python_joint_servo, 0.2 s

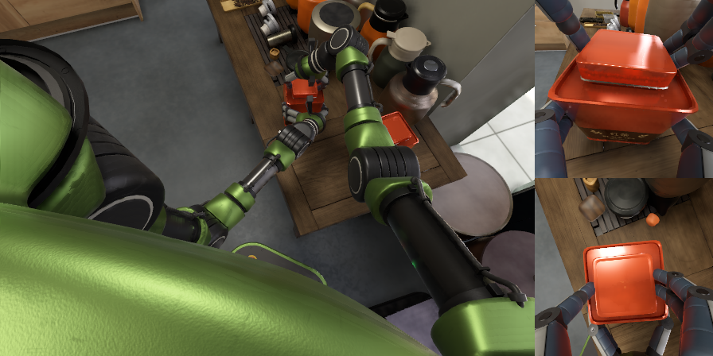R joints -28 47 44 42 -78 78, 680 180 152, 28 16 -95, 49 -87 0, 75, tips 0 -46 145, 12 47 146, -12 47 146. L joints -15 0 89 -3 -21 114, 650 159 85, 75 43 -50, 50 -86 0, 113, tips 0 63 146, 12 -67 146, -12 -66 147. Torso joints 517. Camera 85 26 857, 33 16 -93, 43 -90 0
right.servo_j([-0.490, 0.826, 0.774, 0.725, -1.355, 1.361])
right.gripper.move(0.075)
right.move_thumb(0.000, -0.046, 0.145)
right.move_index(0.012, 0.047, 0.146)
right.move_middle(-0.012, 0.047, 0.146)
left.servo_j([-0.263, -0.002, 1.551, -0.052, -0.373, 1.983])
left.gripper.move(0.113)
left.move_thumb(0.000, 0.063, 0.146)
left.move_index(0.012, -0.067, 0.146)
left.move_middle(-0.012, -0.066, 0.147)
torso.move(0.517)

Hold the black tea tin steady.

right.servo_j([-0.490, 0.831, 0.754, 0.727, -1.343, 1.351])
right.gripper.move(0.060)
right.move_thumb(0.000, -0.012, 0.138)
right.move_index(0.012, 0.018, 0.142)
right.move_middle(-0.012, 0.018, 0.142)
left.servo_j([-0.262, -0.003, 1.552, -0.048, -0.371, 1.979])
left.gripper.move(0.098)
left.move_thumb(0.000, 0.030, 0.148)
left.move_index(0.012, -0.036, 0.150)
left.move_middle(-0.012, -0.036, 0.150)
